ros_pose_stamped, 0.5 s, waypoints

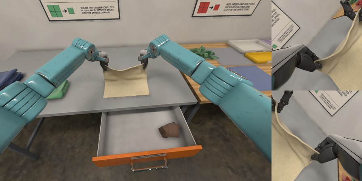R 738 -116 951, 12 2 -99, 97 20 12, 0, tips 16 38 125, 22 48 125, 7 47 124. L 737 112 952, 12 -3 -99, -97 20 -12, 0, tips 17 -41 125, 22 -51 126, 4 -47 125. Base. Head -6 46. Camera 155 -8 1348, 69 -7 -72, -10 -99 0
right_pose: {position: {x: 0.7377, y: -0.1156, z: 0.9510}, orientation: {x: 0.629, y: 0.775, z: 0.045, w: 0.040}}
right_gripper: {position: 0.0000}
right_thumb: {thumb_x: 0.0163, thumb_y: 0.0382, thumb_z: 0.1247}
right_index: {index_x: 0.0218, index_y: 0.0485, index_z: 0.1251}
right_middle: {middle_x: 0.0068, middle_y: 0.0475, middle_z: 0.1236}
left_pose: {position: {x: 0.7371, y: 0.1121, z: 0.9516}, orientation: {x: -0.629, y: 0.775, z: -0.048, w: 0.038}}
left_gripper: {position: 0.0000}
left_thumb: {thumb_x: 0.0165, thumb_y: -0.0406, thumb_z: 0.1246}
left_index: {index_x: 0.0221, index_y: -0.0509, index_z: 0.1259}
left_middle: {middle_x: 0.0036, middle_y: -0.0475, middle_z: 0.1246}
base: {forward: 0.0000, left: 0.0000, turn_left: 0.000}
head: {pan: -0.101, tilt: 0.799}

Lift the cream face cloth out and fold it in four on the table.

right_pose: {position: {x: 0.6799, y: -0.1152, z: 0.9007}, orientation: {x: 0.614, y: 0.756, z: 0.177, w: 0.141}}
right_thumb: {thumb_x: 0.0208, thumb_y: 0.0781, thumb_z: 0.1023}
right_index: {index_x: 0.0175, index_y: 0.0217, index_z: 0.1098}
right_middle: {middle_x: 0.0051, middle_y: 0.0379, middle_z: 0.1173}
left_pose: {position: {x: 0.6820, y: 0.1124, z: 0.9008}, orientation: {x: -0.614, y: 0.755, z: -0.179, w: 0.146}}
left_thumb: {thumb_x: 0.0211, thumb_y: -0.0802, thumb_z: 0.1020}
left_index: {index_x: 0.0168, index_y: -0.0222, index_z: 0.1093}
left_middle: {middle_x: 0.0054, middle_y: -0.0355, middle_z: 0.1177}
base: {forward: 0.0000, left: 0.0001, turn_left: 0.000}
head: {pan: -0.102, tilt: 0.801}
